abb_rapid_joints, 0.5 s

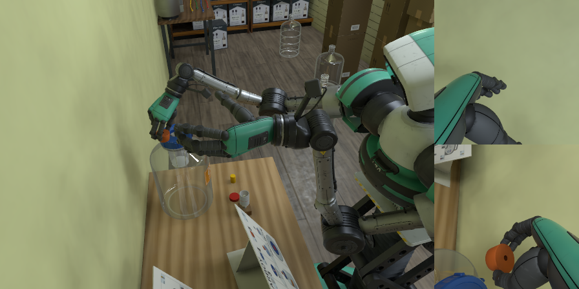R joints 71 34 -15 58 55 -87 -57, 660 -378 1119, 25 -18 -95, 64 77 2, 37, tips 15 22 124, 23 74 125, 6 74 124, -10 42 56, -22 41 51. L joints 58 -20 -9 113 -8 -76 99, 567 27 1432, 64 -75 16, -77 -63 13, 96, tips 15 12 123, 21 -106 124, 4 -106 125, -13 -107 122, -28 -104 102. Torso joints 301. Base. Camera 624 546 1763, -12 -78 -62, -98 21 -7
T_ROB_R: MoveAbsJ [71.4,33.6,-15.3,57.7,54.9,-86.8,-57.5], vmax, fine, tool0;
T_ROB_R: g_MoveTo 36.7;
T_ROB_R: Set_thumb [15.3,22.3,123.8];
T_ROB_R: Set_index [23.4,73.9,125.0];
T_ROB_R: Set_middle [6.2,74.1,124.5];
T_ROB_R: Set_ring [-10.0,42.3,56.0];
T_ROB_R: Set_little [-21.8,41.4,50.7];
T_ROB_L: MoveAbsJ [57.7,-19.8,-8.7,112.9,-8.4,-75.6,98.8], vmax, fine, tool0;
T_ROB_L: g_MoveTo 96.0;
T_ROB_L: Set_thumb [15.0,12.0,123.1];
T_ROB_L: Set_index [21.1,-105.7,124.2];
T_ROB_L: Set_middle [4.0,-106.2,125.3];
T_ROB_L: Set_ring [-12.6,-106.9,121.5];
T_ROB_L: Set_little [-28.1,-104.4,102.2];
Set_torso [301.2];
Set_base [0.0,0.0,0.0];

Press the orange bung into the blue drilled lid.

T_ROB_R: MoveAbsJ [71.6,33.4,-15.5,57.4,54.7,-86.7,-57.5], vmax, fine, tool0;
T_ROB_R: g_MoveTo 22.0;
T_ROB_R: Set_thumb [17.9,47.9,116.0];
T_ROB_R: Set_index [21.7,58.8,121.4];
T_ROB_R: Set_middle [6.1,61.5,120.7];
T_ROB_R: Set_ring [-10.0,43.1,56.0];
T_ROB_R: Set_little [-21.4,41.4,50.7];
T_ROB_L: MoveAbsJ [57.8,-19.7,-8.5,112.8,-8.2,-75.6,98.8], vmax, fine, tool0;
Set_base [-4.7,-12.6,-5.6];
